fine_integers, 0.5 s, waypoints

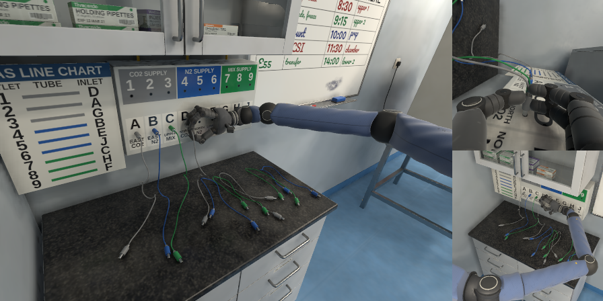R 982 -317 299, 38 92 -8, -5 11 99, 5, tips 0 -15 158, 15 10 161, -15 14 161. Base. Camera 412 258 644, 50 -73 -47, -80 -59 7
98235,-31659,29886,3247,20732,18822,482,0,-1487,15777,1517,1040,16053,-1517,1449,16063,0,0,0

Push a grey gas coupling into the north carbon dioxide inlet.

98845,-31996,29938,3253,20721,18814,0,0,264,14719,1517,-508,15117,-1517,-203,15155,0,-1,-3
